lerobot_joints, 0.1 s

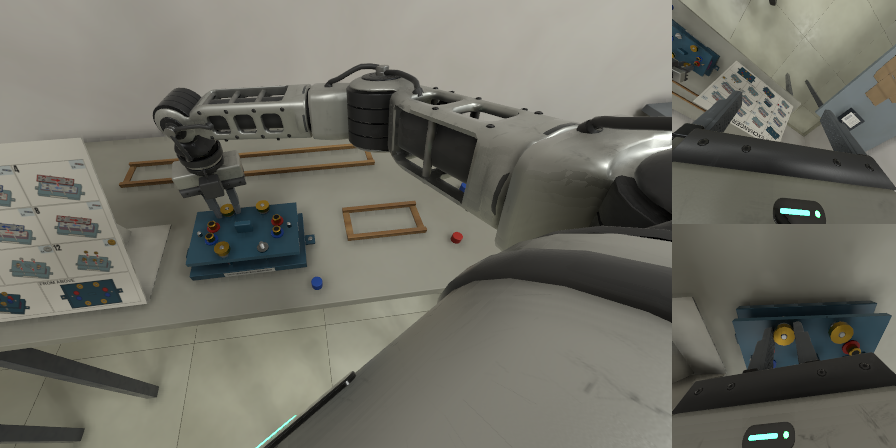R joints 74 16 -85 64 -104 84 65, 537 -84 896, 0 0 -100, -30 -95 0, 27. L joints -21 142 38 63 132 -113 10, 411 368 1353, 0 0 -100, 0 100 0, 110. Torso joints 463. Base. Head -36 52. Camera 101 -44 1329, 50 -36 -79, -59 -81 0
{"right_j1.pos": 74.1, "right_j2.pos": 15.7, "right_j3.pos": -84.6, "right_j4.pos": 63.6, "right_j5.pos": -104.1, "right_j6.pos": 84.2, "right_j7.pos": 65.4, "right_grip.pos": 25, "left_j1.pos": -21.4, "left_j2.pos": 141.7, "left_j3.pos": 38.5, "left_j4.pos": 63.2, "left_j5.pos": 132.3, "left_j6.pos": -113.2, "left_j7.pos": 9.7, "left_grip.pos": 100, "t1.pos": 462.9, "forward.pos": 0.0, "left.pos": 0.0, "turn_left.pos": 0.0, "pan.pos": -36.1, "tilt.pos": 52.1}

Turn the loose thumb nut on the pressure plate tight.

{"right_j1.pos": 73.2, "right_j2.pos": 15.6, "right_j3.pos": -82.8, "right_j4.pos": 63.6, "right_j5.pos": -105.5, "right_j6.pos": 85.1, "right_j7.pos": 93.4, "right_grip.pos": 0, "left_j1.pos": -21.4, "left_j2.pos": 141.7, "left_j3.pos": 38.5, "left_j4.pos": 63.2, "left_j5.pos": 132.3, "left_j6.pos": -113.2, "left_j7.pos": 9.7, "left_grip.pos": 100, "t1.pos": 462.9, "forward.pos": -0.2, "left.pos": 0.0, "turn_left.pos": 0.0, "pan.pos": -36.1, "tilt.pos": 52.1}
